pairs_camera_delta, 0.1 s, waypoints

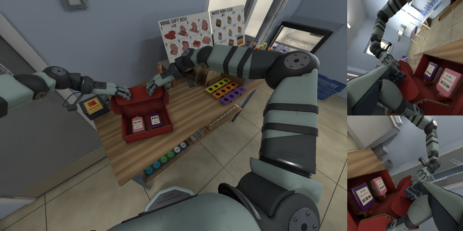R -71 -108 546, -30 47 83, -89 19 -42, 73, tips 11 -5 104, 18 81 105, 3 80 105, -9 81 102. L -239 -68 514, 17 36 92, -96 25 8, 73, tips 10 5 104, 18 -81 105, 3 -81 105, -10 -81 102. Base. Camera 1366, 0 -62 -79

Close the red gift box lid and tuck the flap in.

R: position x=-16 y=+6 z=-2 rotation rx=-0.5 ry=+1.9 rz=-0.8 grip=-15 thumb thumb_x=+4 thumb_y=+7 thumb_z=+1 index index_x=+0 index_y=+0 index_z=+0 middle middle_x=+0 middle_y=+1 middle_z=+0 ring ring_x=-3 ring_y=-1 ring_z=+1 | L: position x=+17 y=-1 z=+3 rotation rx=-1.0 ry=-1.2 rz=+0.9 grip=-15 thumb thumb_x=+5 thumb_y=-7 thumb_z=+2 index index_x=+0 index_y=+0 index_z=+0 middle middle_x=+1 middle_y=+1 middle_z=+0 ring ring_x=-1 ring_y=+1 ring_z=+1 | base forward=+0 left=+0 turn_left=+0.0
